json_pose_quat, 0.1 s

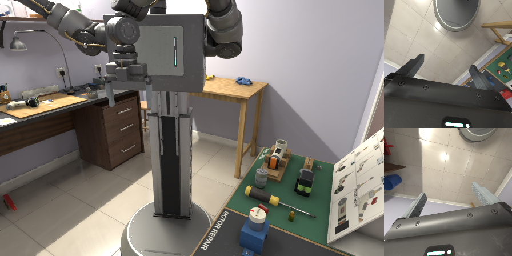R 414 -481 1122, 0 0 -100, 0 100 0, 110. L 317 -35 1073, 0 0 -100, 0 100 0, 110. Base. Camera 993 237 1291, -91 -11 -39, -12 99 1
{"right": {"position": [0.414, -0.481, 1.122], "rotation": [0.001, 0.000, -1.000, 0.000], "gripper": 0.110}, "left": {"position": [0.317, -0.035, 1.073], "rotation": [0.001, 0.000, -1.000, -0.001], "gripper": 0.110}, "base": [0.000, 0.000, 0.000]}

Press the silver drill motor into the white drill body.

{"right": {"position": [0.412, -0.481, 1.123], "rotation": [0.000, 0.000, -1.000, 0.000]}, "left": {"position": [0.314, -0.035, 1.074], "rotation": [0.000, 0.000, -1.000, 0.000]}, "base": [0.049, 0.000, 0.000]}
